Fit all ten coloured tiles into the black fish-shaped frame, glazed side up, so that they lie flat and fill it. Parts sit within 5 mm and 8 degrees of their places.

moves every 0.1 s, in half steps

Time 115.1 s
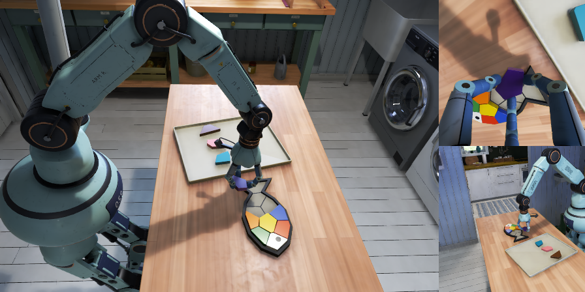C544 R520686406492599487578515561042t500471647i525514646m475514646e472559404

R568514411497446510500
R549512437496462507500
R527508465497480503500i492494497
R510502488497492500500
hold
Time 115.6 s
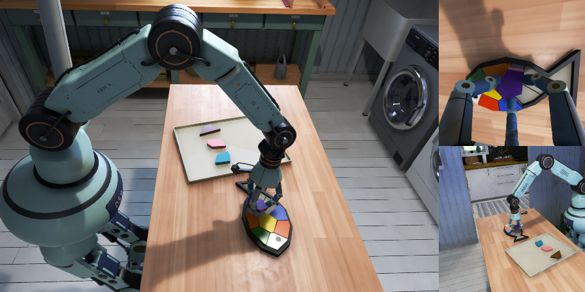C544 R533689388490598481550521584042t500471647i525514646m475514646e478566398

R500500500
hold
hold
R502502501500498500500
R502506501500496500500
R502512501
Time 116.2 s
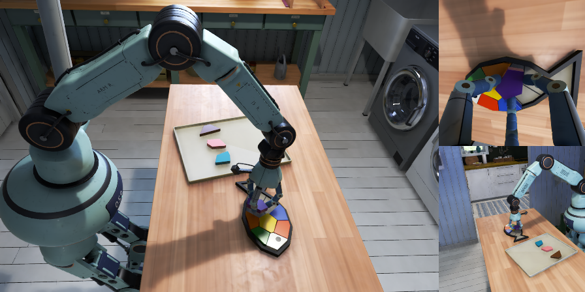C544 R534689388491598481549521585042t500471647i525514646m475514646e478566398

R502518501502498501500
R500522500
R500522500
R500514500
R500506500
